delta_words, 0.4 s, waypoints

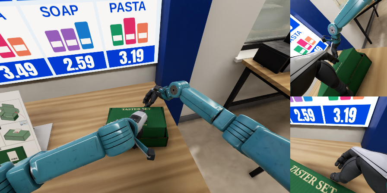R 4 546 510, -60 78 -19, -9 17 98, 25, tips 16 25 125, 21 64 125, 4 65 126. L -20 467 293, 0 99 16, -30 15 -94, 96, tips 15 11 123, 21 -102 125, 4 -106 125. Base. Head -13 44. Camera 611, 0 69 72, 100 0 0

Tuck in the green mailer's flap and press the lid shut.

R right 0 ccw 1 close 3t500503500i500500500m500500500 L left 5 down 33 near 21 tipnear 8t500501500i500496498m500500500 B500500500
